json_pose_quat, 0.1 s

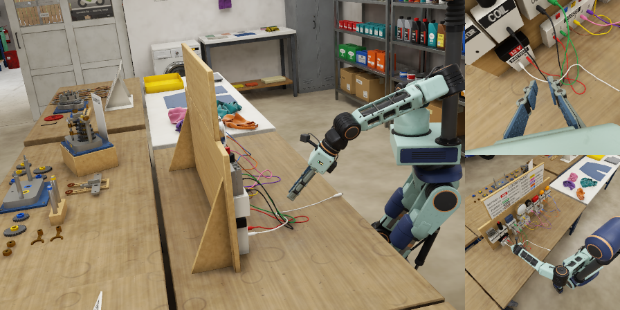R 454 471 168, 61 -2 -79, -5 -100 -1, 28. Base. Camera 299 1942 855, 22 -91 -34, -98 -20 -10
{"arm": {"position": [0.454, 0.471, 0.168], "rotation": [0.003, 0.946, -0.026, 0.324], "gripper": 0.028}, "base": [0.000, 0.000, 0.000]}

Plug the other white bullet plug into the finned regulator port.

{"arm": {"position": [0.440, 0.456, 0.167], "rotation": [0.034, 0.940, -0.103, 0.322]}}
